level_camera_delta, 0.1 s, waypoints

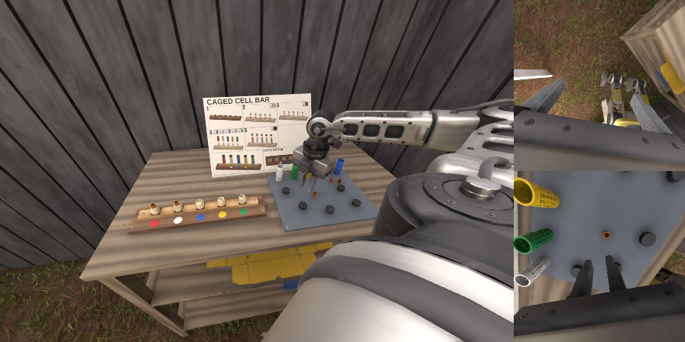R 160 381 406, 0 100 0, 67 0 -74, 22. L -446 119 -99, 0 100 0, 72 0 69, 110. Base. Head -44 38. Camera 438, 0 62 78, 100 0 0

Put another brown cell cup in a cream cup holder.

R539511507500500500500 L500500500 B500500500 E501500
